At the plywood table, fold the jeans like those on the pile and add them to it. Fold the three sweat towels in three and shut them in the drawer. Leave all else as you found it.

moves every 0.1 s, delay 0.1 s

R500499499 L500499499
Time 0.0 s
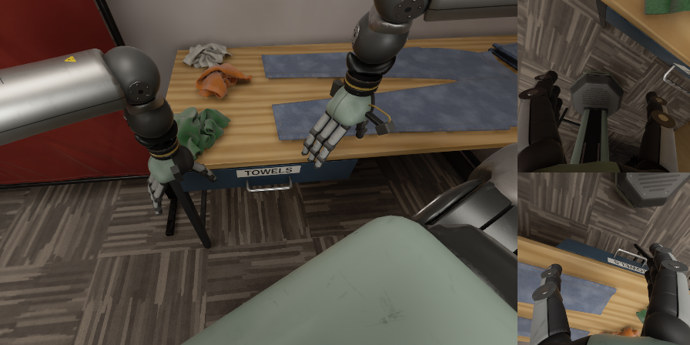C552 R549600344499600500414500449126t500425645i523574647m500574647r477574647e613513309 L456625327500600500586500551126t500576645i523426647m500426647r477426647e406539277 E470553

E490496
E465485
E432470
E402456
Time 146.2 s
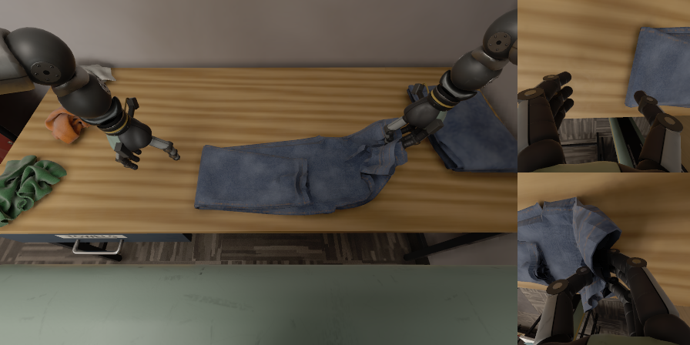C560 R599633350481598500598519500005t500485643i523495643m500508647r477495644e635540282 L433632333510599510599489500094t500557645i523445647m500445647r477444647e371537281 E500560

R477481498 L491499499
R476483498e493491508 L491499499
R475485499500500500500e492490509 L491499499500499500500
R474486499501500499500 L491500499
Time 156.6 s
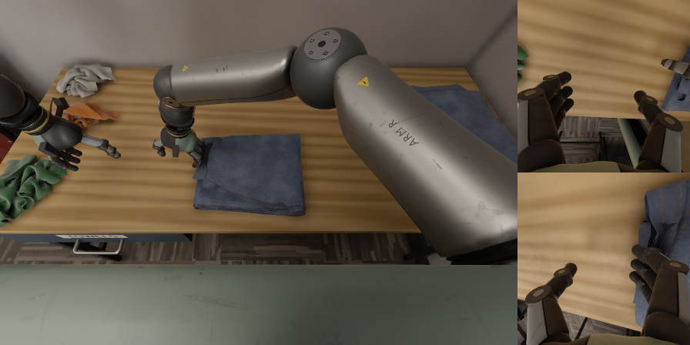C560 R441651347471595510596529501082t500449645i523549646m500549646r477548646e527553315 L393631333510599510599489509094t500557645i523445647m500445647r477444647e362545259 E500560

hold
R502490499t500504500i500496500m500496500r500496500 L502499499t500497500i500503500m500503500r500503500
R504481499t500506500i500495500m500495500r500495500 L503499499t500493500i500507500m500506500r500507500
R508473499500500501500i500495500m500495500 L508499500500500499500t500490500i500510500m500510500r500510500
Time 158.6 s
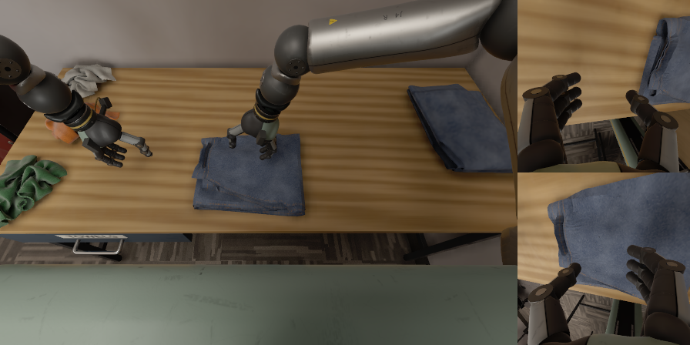C560 R497635344470595506595530501069t500456645i523542646m500543646r477543646e585537319 L417635338524597505597476500068t500544645i523458646m500458646r477458646e366542272 E500560

R537505496498500501500 L535506505499501497500
R538507496498500501500 L537507505499500497500
R537508497498499501500 L537506505499500498500
R537509496 L537506505499500497500
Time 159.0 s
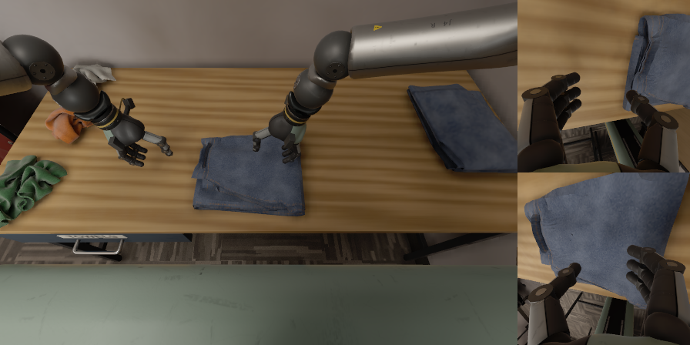C560 R514637343469595503595531500069t500456645i523542646m500543646r477543646e600538313 L431638340527596503596473500069t500544645i523457646m500457646r477457646e371543281 E500560

R536509496499500501500e525502486 L536507506499500497500e518501524
R532507497498500501500 L533506505499500498500
R527505497 L528504504499500498500
R520505497 L520503502
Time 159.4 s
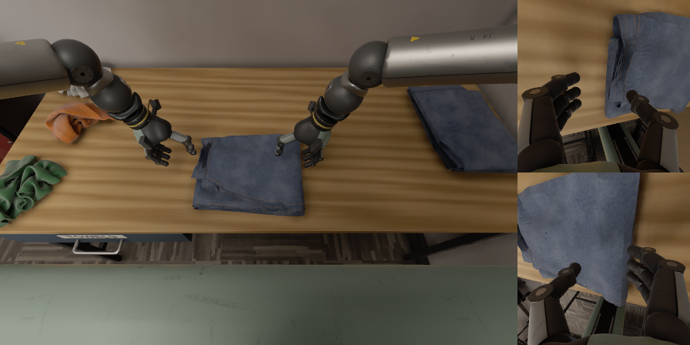C560 R529641342468595501595532500069t500456645i523542646m500543646r477543646e611539307 L446641343530595501595470500069t500544645i523457646m500457646r477457646e378543291 E500560

R514503498 L513503501500500499500
R507501499500500500500 L507501500
R502500499
hold
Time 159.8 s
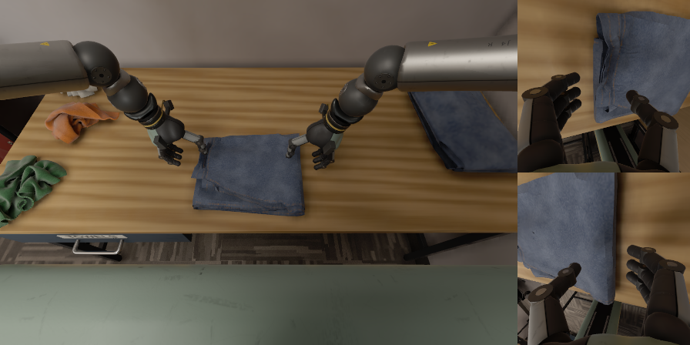C560 R536643342468595500595532500069t500456645i523542646m500543646r477543646e615540304 L452643344532595500595468500069t500544645i523457646m500457646r477457646e381544295 E500560

R500499499
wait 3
L499499500
hold
hold
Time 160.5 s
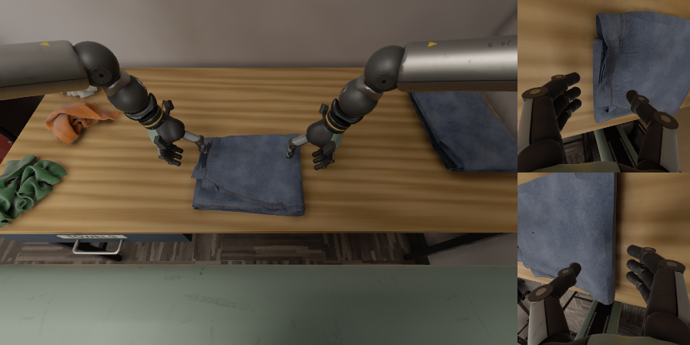C560 R536643342468595500595532500069t500456645i523542646m500543646r477543646e615540304 L452643344532595500595468500069t500544645i523457646m500457646r477457646e381544295 E500560

hold
R498501499 L503502498
R497504499 L506504498
R496507500 L509507499
R494509500 L512509499500501499500
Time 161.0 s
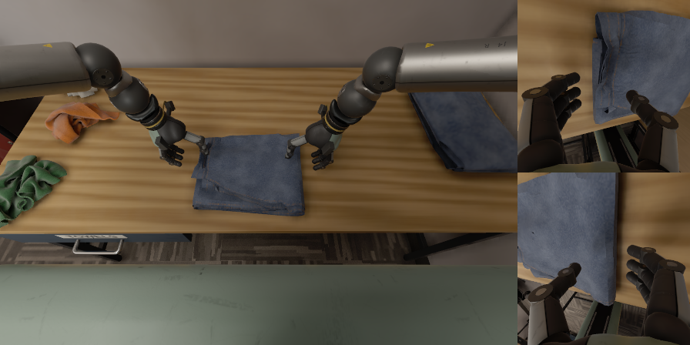C560 R535644342468595500595532500069t500456645i523542646m500543646r477543646e615541305 L453644344532595500595468500069t500544645i523457646m500457646r477457646e382545296 E500560

R494511499 L512510499
R495511499 L510511499
R496512499 L508512498
R497514498 L505513499
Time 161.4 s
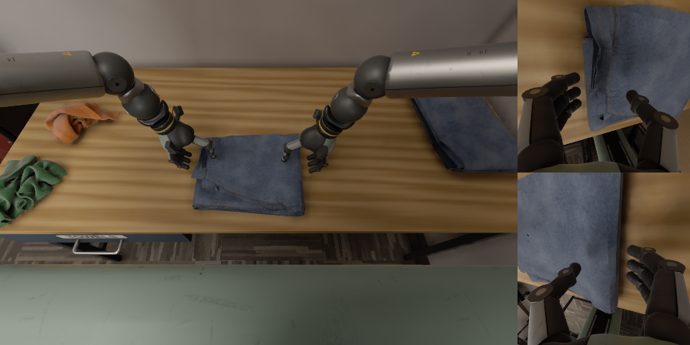C560 R532648342468595500595532500069t500456645i523542646m500543646r477543646e612544307 L458649344532595500595468499069t500544645i523457646m500457646r477457646e385548299 E500560

R498513499 L503513499
R499511499 L502511499
R499508499 L502508499
R499505499 L501505499
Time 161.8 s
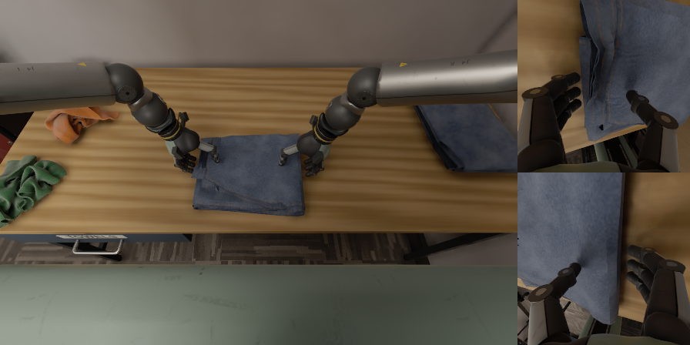C560 R531654342468595500595532500069t500456645i523542646m500543646r477543646e611547308 L460655344533595500595467499069t500544645i523457646m500457646r477457646e386551300 E500560

R500502499
hold
hold
R500500499 L500500499
R499501499 L501501499
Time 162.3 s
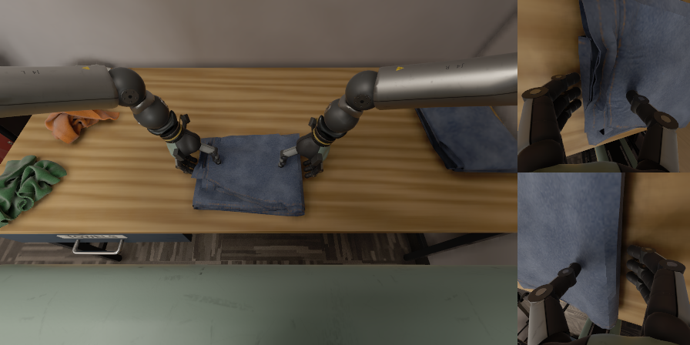C560 R531656342468595500595532500069t500456645i523542646m500543646r477543646e610548308 L460656344533595500595467499069t500544645i523457646m500457646r477457646e387551301 E500560

R499502499499500500500 L501502499
R499502499 L501502499
R499502499 L501502499
R499502499 L501502499
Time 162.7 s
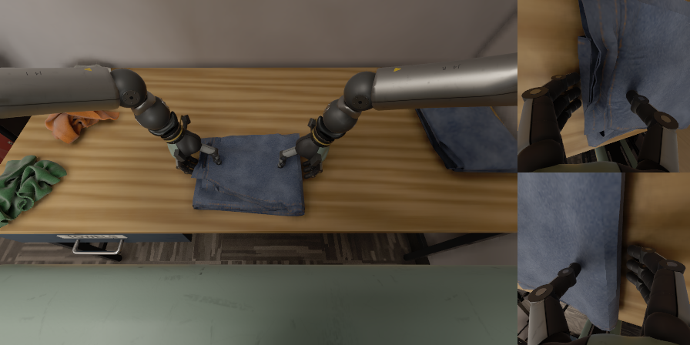C560 R531657342468595499595532500069t500456645i523542646m500543646r477543646e609549309 L460657344533595500595467499069t500544645i523457646m500457646r477457646e387552301 E500560

R499503499 L501502499
L502503499
R500503499500500501500 L501502499
Lr500500501
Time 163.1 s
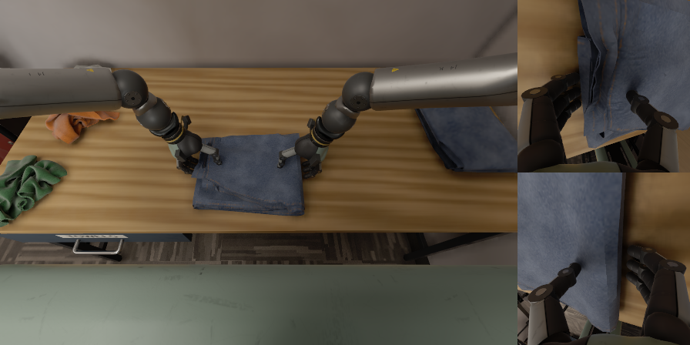C560 R530657342468595500595532500070t500456645i523543646m500543646r477543646e609549310 L460658344532595500595468499069t500544645i523457646m500457646r477457646e388552302 E500560

R500502499i500501501 L501502499m500500501
Rm500501501
Rr500500501 Li500500501
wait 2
R499503499t500504500i500497500m500497500r500496500 L502503499t500497500i500503500m500503500r500503500
R498503499t500505500i500495500m500495500r500495500 L503503499t500495500i500505500m500505500r500505500
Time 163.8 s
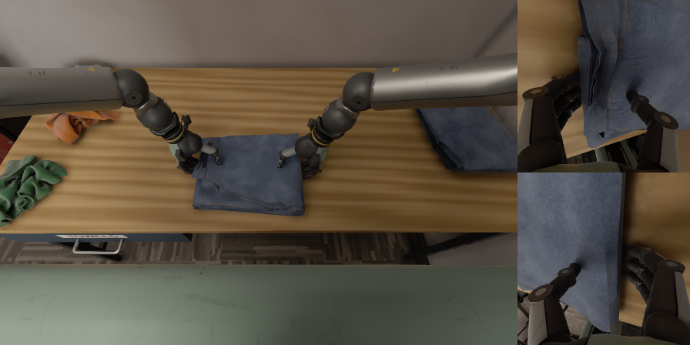C560 R530657342468595500595532500069t500455645i523542647m500543647r477543647e609549310 L460657344532595500595468500069t500544645i523457647m500457647r477457647e388552302 E500560

R497503499t500505500 L504502498
R497502499t500505500i500495500m500495500r500495500 L504502498t500495500i500505500m500505500r500505500
R497501498t500505500i500495500m500495500r500495500 L504501498t500495500i500505500m500505500r500505500
R497502498t500505500i500495500m500495500r500495500 L504501498t500495500i500505500m500505500r500505500
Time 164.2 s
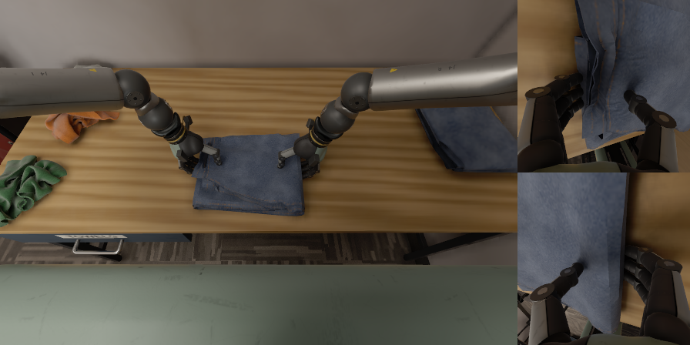C560 R529658342468595500595532500060t500460645i523537646m500537646r477537647e609549310 L461658344532595500595468500060t500540645i523462647m500462647r477462646e388552302 E500560

R497501499t500505500i500495500m500495500r500495500 L504501499t500495500i500505500m500505500r500505500
R497501499t500505500i500495500m500495500r500495500 L504501499t500495500i500505500m500505500r500505500
R497502499t500505500i500495500m500495500r500495500 L504501499t500495500i500505500m500505500r500505500
R497502499t500505500i500495500m500495500r500495500 L504501499t500494500i500505500m500505500r500505500
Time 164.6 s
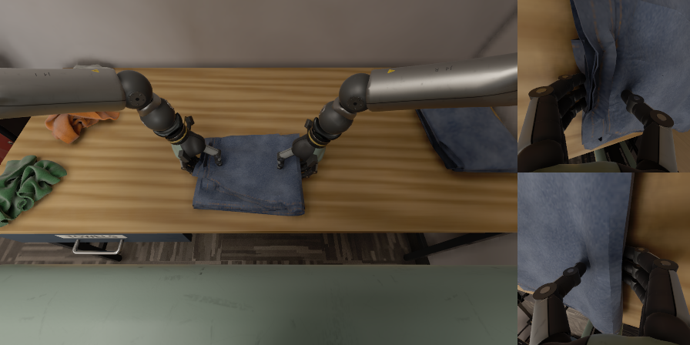C560 R528658342468595500595532500050t500464645i523532646m500532646r477532647e608550310 L463658344532595500595468499051t500535645i523467647m500467647r477467647e389553303 E500560

R497501499t500505500m500495500r500495500 L504501499i500505500m500505500r500505500
R496502499t500505500i500496500m500495500r500495500 L505501499t500494499i500505500m500505500r500505500
R496502499t500505500i500496500m500495500r500495500 L505501499t500494499i500505500m500505500r500505500
R496502498t500505500i500496500m500495500r500495500 L505501499t500494499i500505500m500505500r500505500
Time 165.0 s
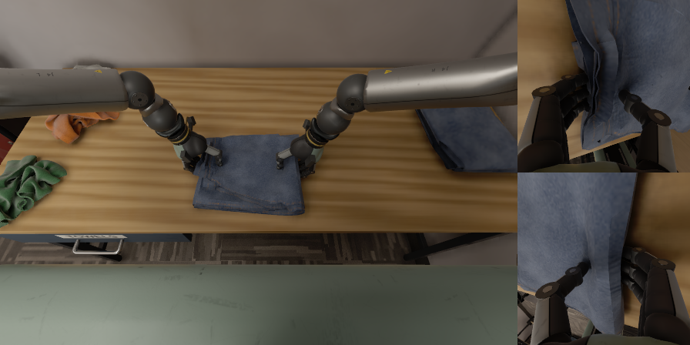C560 R527658342468595500595532500042t500468645i523529646m500528647r477528647e607550311 L464658344532595500595468499043t500532645i523470647m500471647r477471647e390553303 E500560

R497501499t500505500i500496500m500495500r500495500 L504501499i500505500m500505500r500505500
R497501499t500505500i500496501m500495500r500495500 L505501498t500495500i500505500m500505500r500505500
R497502499t500505500i500496501m500495500r500494500 L505501498t500495500i500505500m500506500r500505500
R497502499t500505500i500496500m500495500r500494500 L505501499t500495500i500506500m500506500r500506500
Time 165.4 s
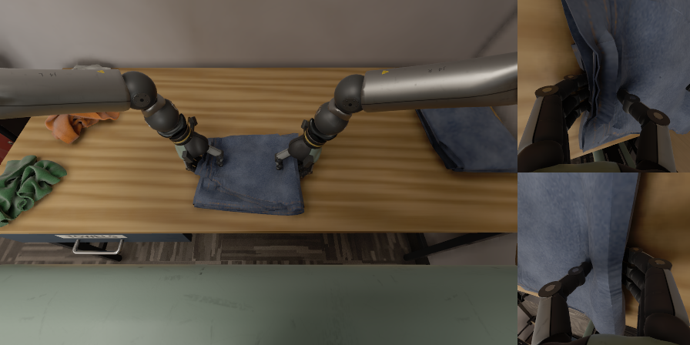C560 R526659342467595500595533500034t500472645i523525647m500524647r477524647e606550311 L465659344532595500595468500037t500529645i523473647m500474647r477474647e390553304 E500560

R496502499t500506500i500495500m500494500r500494500 L505502499t500499500m500506500
R496502499i500495500m500494500r500493500 L505502499i500506499m500507499r500506499
R496502499t500501499i500495500m500494499r500493499 L504501499i500507499m500507499r500507499
R496502499i500494500m500493499r500493499 L504501499m500507499
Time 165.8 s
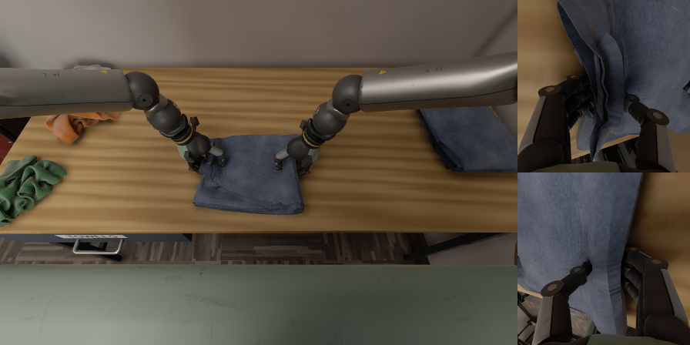C560 R525659342467595500595533500029t500474646i523522647m500521647r477521648e605551312 L466659344532595500595468500034t500529645i523477647m500478647r477477647e391554304 E500560

R495502499i500494500m500493499r500498499 L505502498i500506500m500507500r500506500
R495501499i500494499 L505502498t500499500i500506500m500506500r500505500
Rt500501499i500494499m500493499 Li500506500m500506500r500506500
Ri500493499m500498499 Li500507499m500507499r500506499
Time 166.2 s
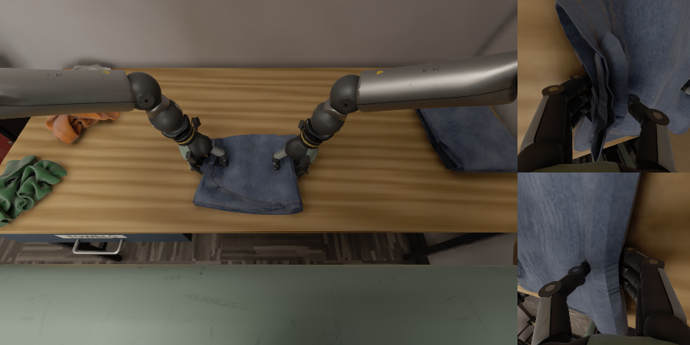C560 R524659342467595500595533500029t500472645i523519647m500518647r477520647e604551312 L467659344532595500595468500028t500529645i523481647m500483648r477482647e391554305 E500560

R498501498t500501500 Li500507499m500507499r500507499
Rt500501500 L502501499i500507499m500507499r500507499
Rt500506499m500495499r500496499 Li500507499m500507499
R498501499t500520494i500489496m500488496r500489497 Li500506499m500507499r500506499
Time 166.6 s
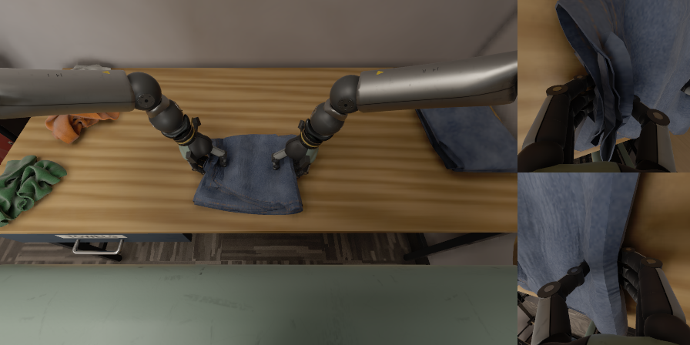C560 R524659342467595500595533500030t500470645i523517647m500518647r477520647e604551312 L467659344532595500595468500025t500530645i523486647m500487648r477486647e391554305 E500560

Rt500532487i500483493m500481493r500483494 Li500506499m500508499r500507499
Rt500533485i500481492m500480492r500481493 L503501499i500506500m500503499
R498501498i500483493m500482493r500483493 Lt500498499r500507499
Rt500524488m500483494r500485495 Li500507499r500507499
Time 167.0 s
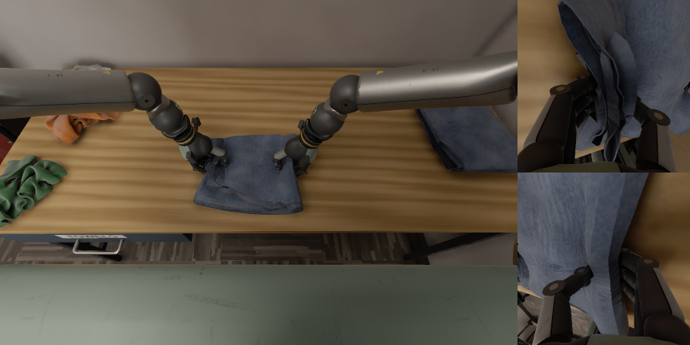C560 R523659342467594500594533500011t500483642i523509644m500512645r477512644e604551312 L467659344532595500595468500024t500531646i523489648m500489648r477489648e392554305 E500560

R499503499m500483494 Lt500498500i500508499r500503499
Ri500486495 Lt500499500i500508499
Lt500492498i500505497m500506497r500507497
Rt500525487 Lt500478493i500511494m500513495r500514494
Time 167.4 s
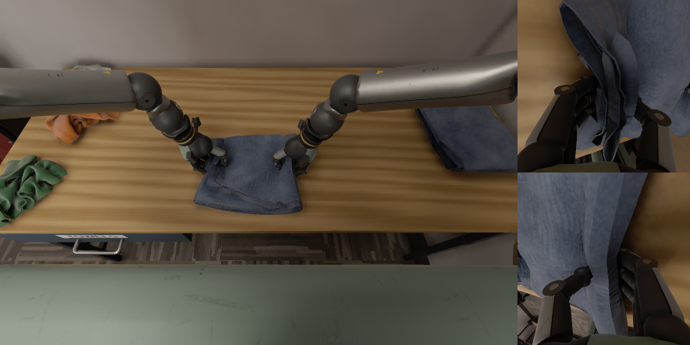C560 R523659342467594500594533500010t500483642i523508644m500511645r477510644e604551312 L467659344532595500595468500025t500532645i523492648m500489648r477489648e392554305 E500560

Ri500486494m500483493 Lt500467487i500517491m500518492r500520491
Rr500487495 L502501499t500465485i500518491m500519491r500520491
hold
R499502498 L501501499
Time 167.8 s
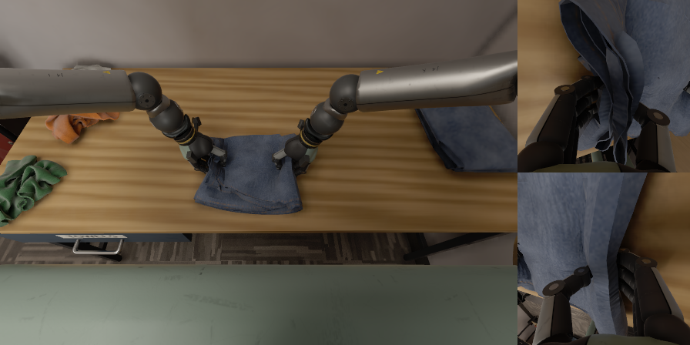C560 R523659342467594500594533500010t500483642i523508645m500511645r477510644e604551312 L468659344533594500594467500016t500527644i523495646m500493646r477496645e392554305 E500560

R499500498 L501498499
R499496499 L501493499
R500490499 L501489499i500516492
R500486499 L500485499
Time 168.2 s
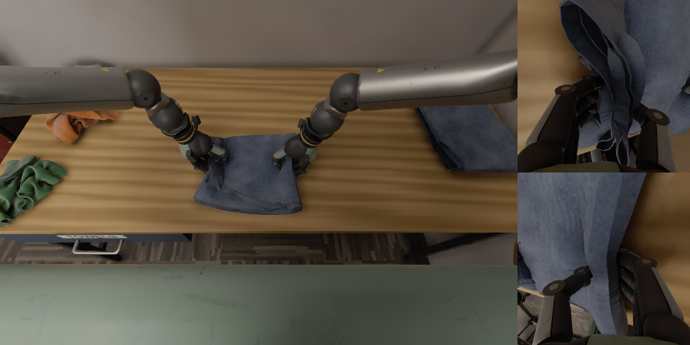C560 R523657342467595500595533500010t500483642i523508645m500511645r477510645e604550312 L468657344533595500595467500016t500526644i523496645m500493646r477496646e391553304 E500560

R500484498t500526487i500486494 L500483499m500518492r500516492
R500484498 L500483499
R500484499 L500484499
R500484500 L500483499
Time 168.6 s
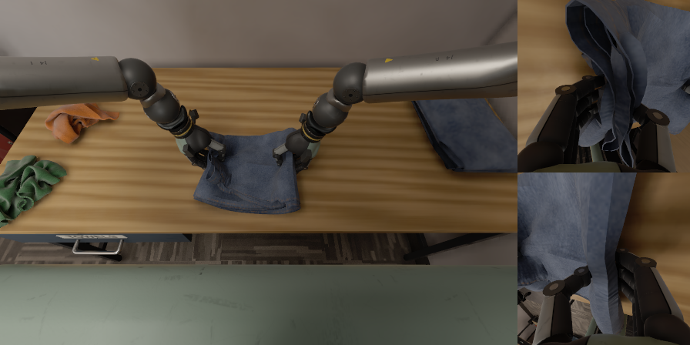C560 R523651341467595500595533500010t500483642i523507645m500511645r477510645e606547311 L468650344532595500595468499016t500526644i523497645m500493646r477496646e390550304 E500560

R501483500m500482493r500487494 L500483499
R501483499 L500484499
R501484499 L500484499
R501484499i500486493 L499484499
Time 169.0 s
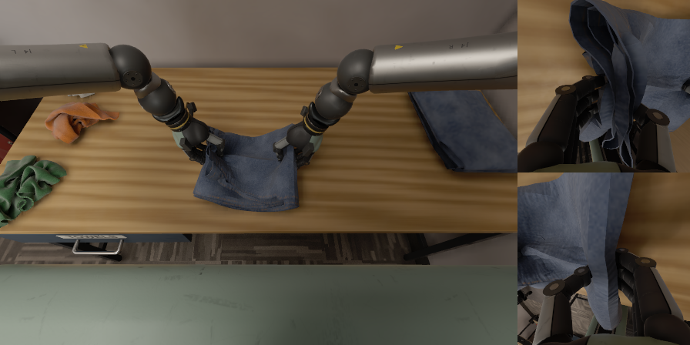C560 R523644341467594500594533500010t500483642i523507645m500511646r477510645e607543310 L468644343532595500595468499016t500526644i523497645m500493646r477496646e389547302 E500560

R501484498 L499483499
R500484499 L500484499
R501486499 L500486499
R501489498 L499489499
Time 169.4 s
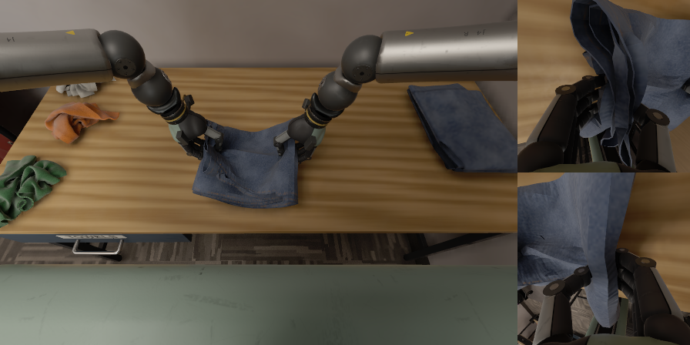C560 R523638342467594500594533500010t500483642i523507645m500510646r477510645e608540309 L468637344532595500595468500016t500526644i523497645m500493646r477496646e388544301 E500560

R501492499 L500491499
R501494499 L500494499
L500496499
R500498499
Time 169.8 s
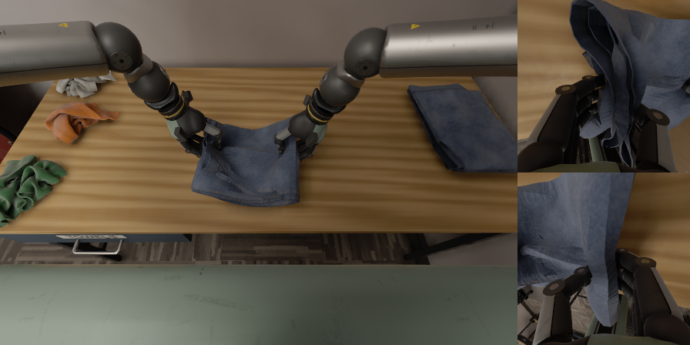C560 R524635341467594500594533500010t500482642i523507645m500510646r477510645e609538308 L468635344532595500595468500016t500526644i523497645m500493646r477496646e388542301 E500560

hold
hold
hold
hold
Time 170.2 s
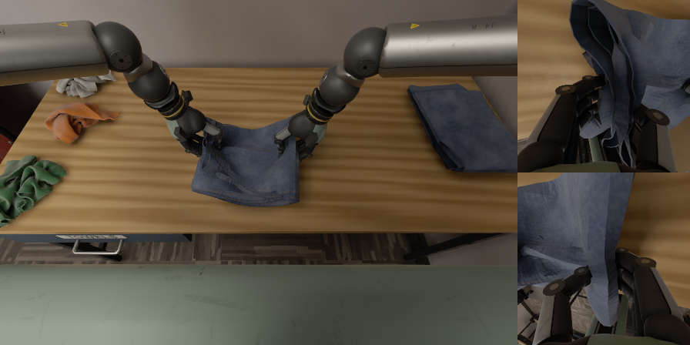C560 R523635342467594500594533500010t500482642i523507645m500510646r477510645e609538308 L468635344532595500595468500016t500526644i523497645m500493646r477496646e388542301 E500560

hold
hold
R500498499 L499498499
R496496498500502500500 L495496502500502500500
R490494498500504500500 L490494505500504501500
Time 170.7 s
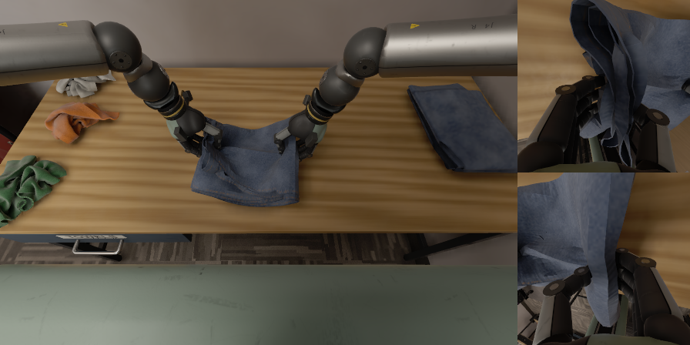C560 R523635342467594500594533499010t500483642i523507645m500510646r477510645e608538308 L467635344532595500595468499016t500526644i523497645m500493646r477496646e388542301 E500560

R483492497500505500500 L484492509500506502500
R478490497500507500500e484494508 L480490512500508502500
R476489497500508500500 L479489513500508502500e505488502
R475489497500508500500 L479489513501508503500
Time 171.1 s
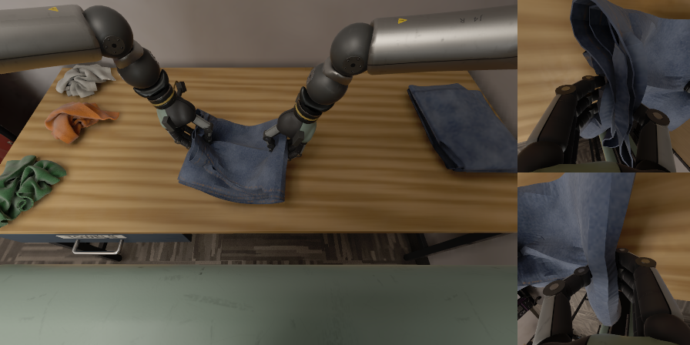C560 R515632341467594503594533490010t500483642i523507645m500510646r477510645e604537311 L460631349530595497595470490016t500526644i523497645m500493646r477496646e388540301 E500560

R476489497500508500500 L479488513501509503500
R477490497500508500500 L479489513500509503500
R476490497500508500500 L479489514501508503500
R476491498500508500500 L479491513501508503500
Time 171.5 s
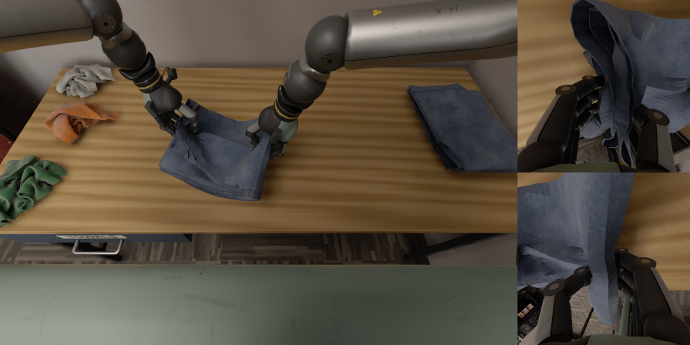C560 R504628340468595507592533479010t500483642i523507645m500511646r477510645e596535314 L450627355525597494594474478015t500526644i523497645m500493646r477496646e390535301 E500560

R476492498500509500500 L479492512501509502500
R475493497500509500500r500486494 L480493512501509502500
R474493497501508500500 L481493513501508503500
R475495497501508500500 L482494512501508503500
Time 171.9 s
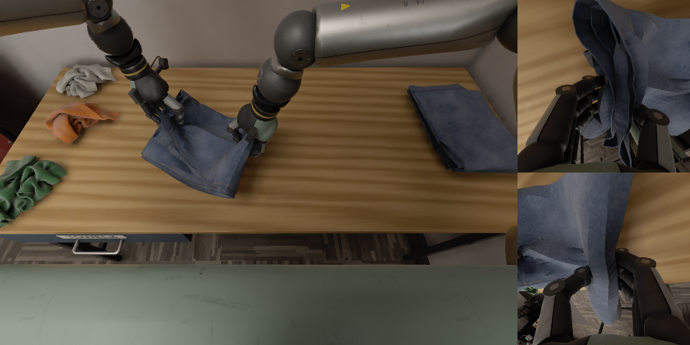C560 R492625340470595511589532467010t500483642i523507645m500511646r477509645e586534318 L441625361521597492591478466015t500526644i523497645m500493646r477497646e392532302 E500560

R475495498500508500500 L482495512502509503500
R475495498500508500500 L482496512502509503500
R474496498500509501500m500482492 L482495512501509503500
R474496498500508501500 L482496511501508503500m500518491e517490508
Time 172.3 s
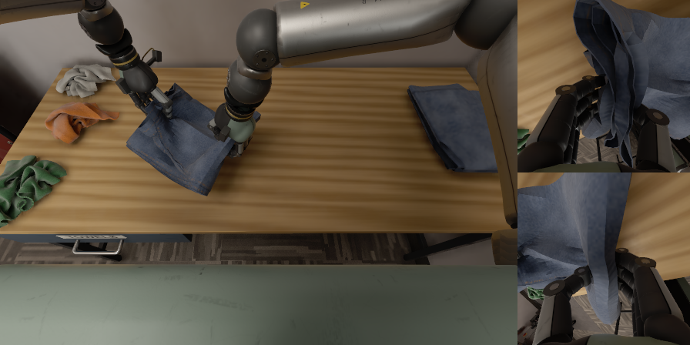C560 R480624339471595515584532456010t500483642i523507645m500511646r477509645e573534320 L432624367516598492587482454015t500526644i523497645m500493646r477497646e396529304 E500560

R478496498501507500500 L484496510501507503500i500516492r500516491e519483506
R482496498501506500500 L487495509501507502500e520482505
R487496498500505500500 L491496506501505501500e517487505
R492497498500503500500 L494496504501503501500e512492504
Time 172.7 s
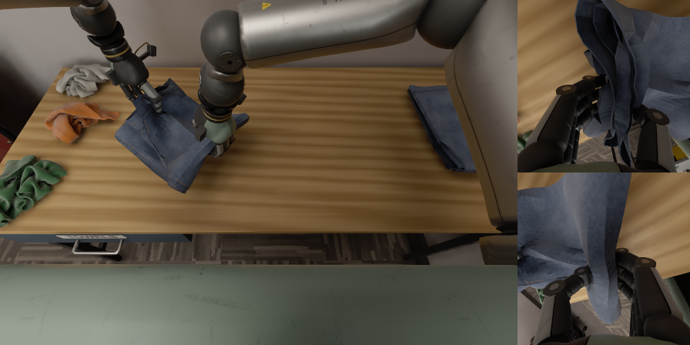C560 R471623339473595518579532448010t500483642i523507645m500511646r477509645e562534321 L426623372512599492582485445015t500526644i523497645m500493646r477497646e403523306 E500560

R496497498500502501500 L497497501501502501500e508496503
L499498499
hold
hold
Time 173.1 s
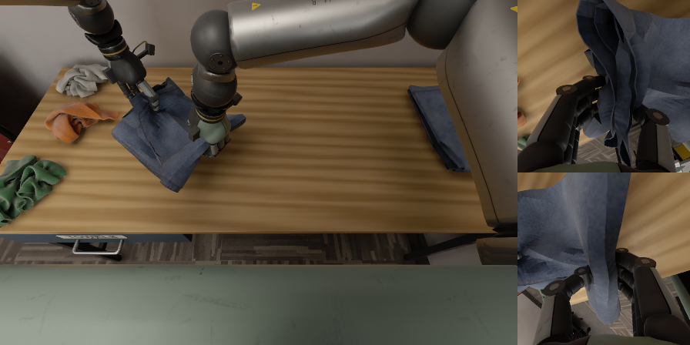C560 R469623339473595518577533445010t500483642i523507645m500511646r477509645e559534321 L424623373511599492581486443015t500526644i523497645m500493646r477497646e406520306 E500560

hold
hold
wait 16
R498498500500499500500 L497497498500499501500
R494498501500498500500 L492497497500498501500
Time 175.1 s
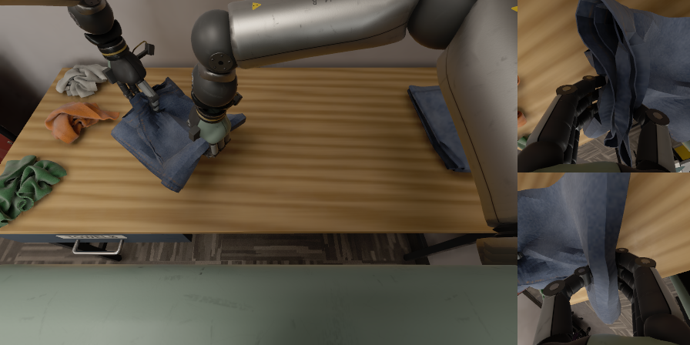C560 R468623339473595518577533446010t500483642i523507645m500510646r477509645e559534321 L424623373511599492581486443015t500526644i523497645m500493646r477497646e405520306 E500560

R490498502500496500500 L485498496500497501500
R487498503500495500500 L481498496501496501500
R487498505500495500500 L480497496501496501500
R487498505500495500500 L481496496501496501500
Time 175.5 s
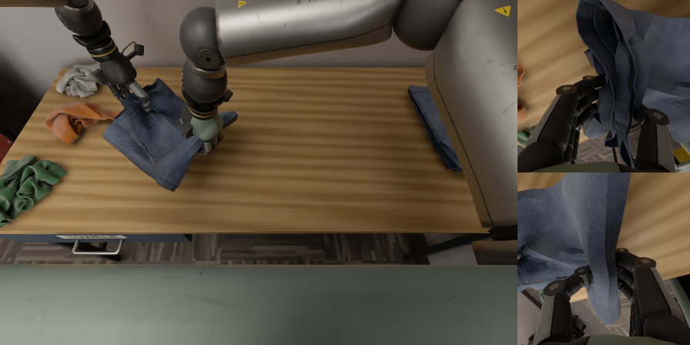C560 R463623341472595517581532451010t500483642i523507645m500511646r477509645e555534320 L417623371510599494585488448015t500526644i523497645m500493646r477497646e402520305 E500560

R489498504500496501500 L484496497501496501500
R491498502500496501500 L486497497500496501500
R493497502 L490497497500497501500e497506501
R496497501501498500500 L493498497
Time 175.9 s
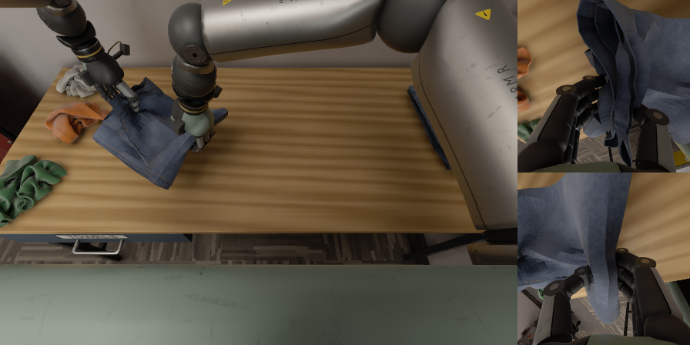C560 R458623343471595515584532456010t500483642i523507645m500511646r477509645e550535320 L410622371510599495588489453015t500526644i523497646m500493646r477497646e399520302 E500560

R499498500
R501498499 L500498498t500468486
hold
hold
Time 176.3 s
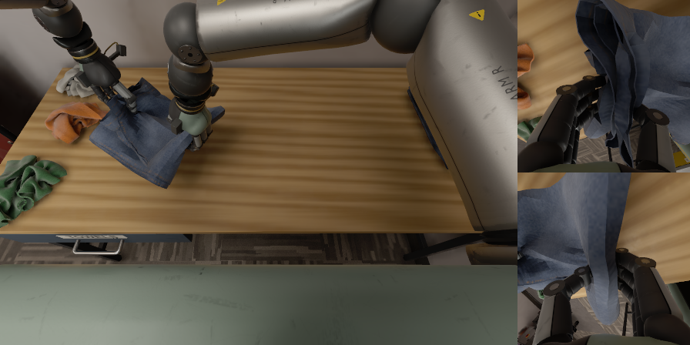C560 R457623343471595515584533457010t500483642i523507645m500511646r477509645e549535320 L408623370510599495588489454015t500526644i523497646m500493646r477497646e397521302 E500560

hold
Re498497499
Re495486496
Re493477493
